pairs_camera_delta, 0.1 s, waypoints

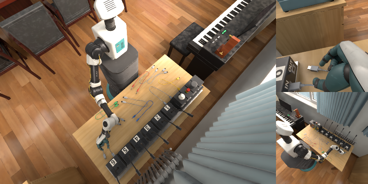R -256 437 1023, 27 87 42, -94 34 -9, 17, tips 15 24 125, 15 69 126, 7 43 74, -10 40 66, -22 39 59. Base. Camera 1199, 0 -35 -94

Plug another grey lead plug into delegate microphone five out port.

position x=-22 y=+10 z=+6 rotation rx=-0.1 ry=+0.9 rz=+0.1 grip=+1 thumb thumb_x=+0 thumb_y=+0 thumb_z=+0 index index_x=+0 index_y=+0 index_z=+0 middle middle_x=+0 middle_y=+0 middle_z=+0 ring ring_x=+0 ring_y=+1 ring_z=-1 little little_x=+1 little_y=+0 little_z=+0 | base forward=+0 left=+0 turn_left=+0.0
